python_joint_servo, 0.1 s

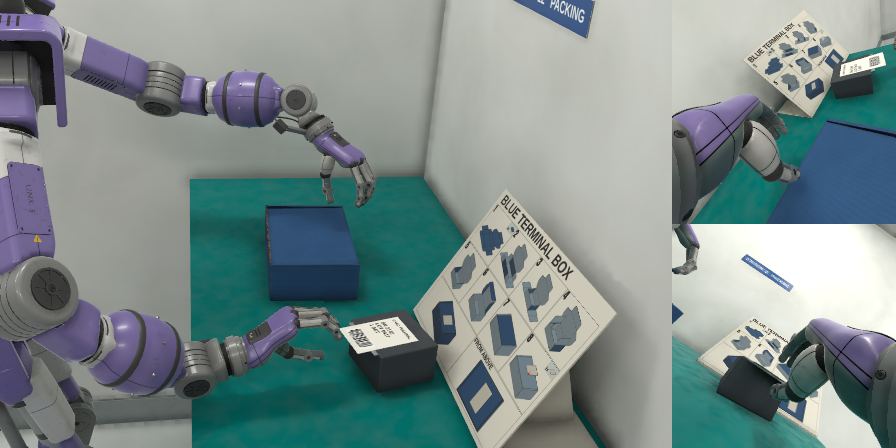R joints 8 49 -37 78 -111 -51 160, 465 -356 902, 90 -2 -44, 44 4 90, 36, tips 15 21 125, 21 72 125, 4 72 125, -13 73 122. L joints 69 12 -50 53 69 -52 -26, 622 -4 987, 6 -18 -98, -66 73 -17, 52, tips 15 -13 125, 21 -80 125, 4 -81 125, -12 -81 121. Torso joints 530. Base. Camera 97 -1344 1646, 32 84 -45, 94 -33 6
right.servo_j([0.139, 0.852, -0.650, 1.369, -1.942, -0.886, 2.785])
right.gripper.move(0.036)
right.move_thumb(0.015, 0.021, 0.125)
right.move_index(0.021, 0.072, 0.125)
right.move_middle(0.004, 0.072, 0.125)
right.move_ring(-0.013, 0.073, 0.122)
left.servo_j([1.196, 0.209, -0.870, 0.927, 1.203, -0.905, -0.448])
left.gripper.move(0.052)
left.move_thumb(0.015, -0.013, 0.125)
left.move_index(0.021, -0.080, 0.125)
left.move_middle(0.004, -0.081, 0.125)
left.move_ring(-0.012, -0.081, 0.121)
torso.move(0.530)
base.move(0.000, 0.000, 0.000)

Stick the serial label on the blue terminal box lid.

right.servo_j([0.161, 0.840, -0.652, 1.351, -1.941, -0.874, 2.787])
right.move_index(0.021, 0.072, 0.126)
left.servo_j([1.196, 0.210, -0.871, 0.930, 1.203, -0.905, -0.447])
left.gripper.move(0.053)
left.move_index(0.021, -0.079, 0.126)
left.move_middle(0.004, -0.081, 0.124)
